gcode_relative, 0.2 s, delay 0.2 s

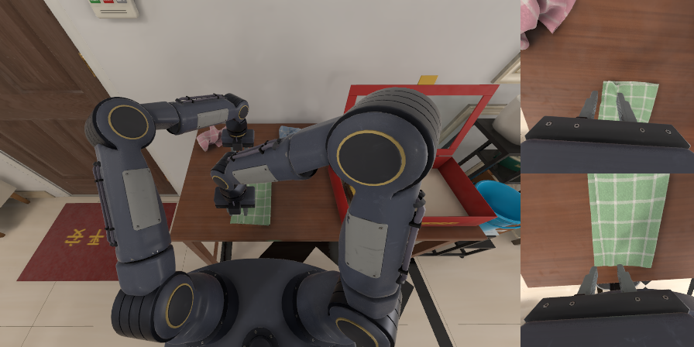R 313 72 64, 0 1 -100, 2 -100 -1, 36. L 552 78 63, 1 -1 -100, -2 -100 1, 34. Base. Head 0 54. Camera 46 1 650, 58 0 -81, 0 -100 0

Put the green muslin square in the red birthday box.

T1 G91 G1 X1.4 Y-16.5 Z3.1 A0.5 B-0.2 C3.3 S31.8
T2 G91 G1 X-2.5 Y8.7 Z3.2 A-0.4 B-0.5 C-3.4 S31.4
